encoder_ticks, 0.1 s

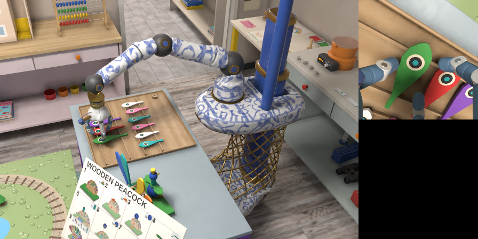R joints 13 65 39 54 143 -71 -72, 680 32 51, 1 0 -100, 1 -100 0, 59, tips 0 -37 147, 33 19 147, -32 19 146. Torso joints 481. Base. Camera 835 1339 1140, -29 -73 -62, -94 35 2
2199,2782,2487,2666,3679,1243,1233,59,0,-37,147,33,19,147,-32,19,146,481,0,0,2048

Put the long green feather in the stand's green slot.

2197,2789,2485,2666,3676,1249,1236,63,0,-40,147,34,20,147,-34,20,146,481,0,0,2048
